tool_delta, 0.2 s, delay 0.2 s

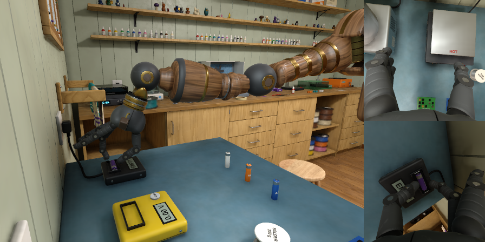R -187 244 554, -39 91 -11, -91 -40 -12, 21, tips 0 -20 145, 23 96 135, 0 18 147, -23 98 133. L 226 159 69, -49 84 -23, -43 0 90, 126, tips 0 76 145, 23 -74 147, 0 -74 147, -23 -74 147. Camera 1156, 0 25 97, 100 0 0

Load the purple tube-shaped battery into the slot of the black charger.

R497514465500500500501t500500500i500507493m500499500r500504497 L500500500
